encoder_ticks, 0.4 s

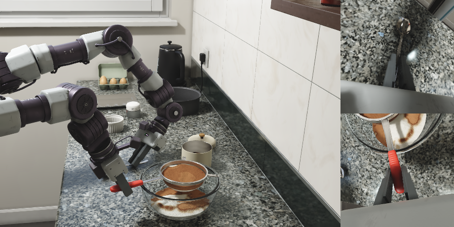R joints 94 -15 -90 68 -66 -4 -72, 512 254 84, 17 39 -91, 91 -42 -1, 22. L joints -56 119 -11 78 -8 72 -164, 331 480 5, -18 -70 -69, -97 25 0, 9. Torso joints 737. Camera 1146 -459 669, -54 76 -36, 81 58 2
3113,1873,1020,2819,1299,2002,1227,22,1407,3397,1925,2935,1958,2868,186,9,737

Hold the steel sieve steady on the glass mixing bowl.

3112,1873,1019,2819,1299,2002,1227,0,1553,3440,1779,2986,2056,2898,273,0,737
